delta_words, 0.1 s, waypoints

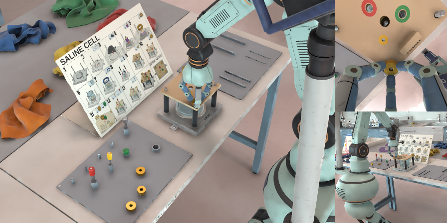R 86 964 1030, 0 100 0, 89 0 -46, 23, tips 0 -20 146, 17 10 146, -17 9 147. Base. Camera 1100, 0 70 71, 100 1 0

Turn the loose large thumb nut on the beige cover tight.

R up 1 ccw 6 close 1t500499500i501501500m499501500 B500500500
